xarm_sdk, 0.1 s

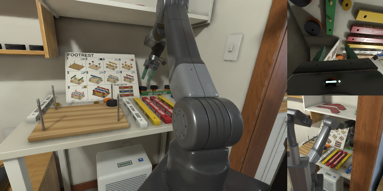R 510 -421 121, 15 36 -92, -92 40 0, 65. Base. Camera 12 324 286, 54 -79 -30, -82 -58 4
arm.set_servo_cartesian([509.7, -420.9, 120.6, 179.7, 23.1, -113.6])
arm.set_gripper_position(503)
base.move(0.0, 0.0, 0.0)

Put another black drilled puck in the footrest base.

arm.set_servo_cartesian([521.4, -457.7, 108.5, 180.2, 23.1, -133.1])
base.move(0.1, 0.0, 0.0)
